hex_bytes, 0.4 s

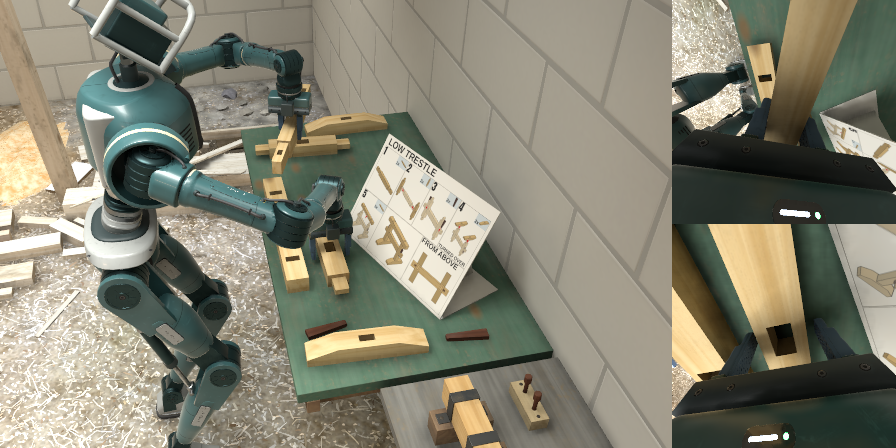R -19 1196 1417, 0 100 1, 98 0 21, 80. L -127 986 1675, -1 100 -2, 99 0 -14, 36. Base. Camera 1220, 0 61 79, 100 0 0

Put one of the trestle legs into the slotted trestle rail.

7FE8038058007FE81DA12800800800800800800FFF800800800
